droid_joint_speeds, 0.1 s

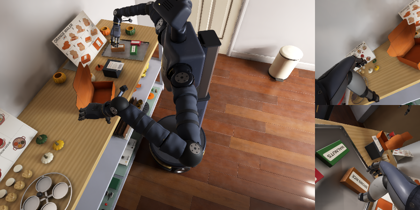R joints 40 81 -58 55 135 -78 -129, 416 -610 925, 26 -3 -96, 11 99 0, 72, tips 15 3 125, 21 90 125, 4 90 125, -12 91 121, -27 90 109. L joints 81 85 -62 126 83 -57 22, 481 289 1188, 24 -10 -97, -88 39 -26, 96, tips 15 12 123, 21 -106 124, 4 -107 125, -12 -107 122, -28 -104 102. Torso joints 757. Base. Camera 250 818 1951, -6 -59 -81, -99 14 -3

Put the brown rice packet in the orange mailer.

[-0.14, -0.20, -0.01, -0.27, 0.05, 0.06, -0.23, 0.25, 0.000, 0.000, 0.000, 0.000, 0.000, 0.000, 0.000, 0.000, 0.000, 0.000, 0.000, 0.000, 0.000, 0.000, 0.000, 0.01, 0.00, 0.01, 0.03, -0.01, -0.02, 0.03, 0.00, 0.000, 0.000, 0.000, 0.000, 0.000, 0.000, 0.000, 0.000, 0.000, 0.000, 0.000, 0.000, 0.000, 0.000, 0.000, 0.000, 0.000, 0.000, 0.00]
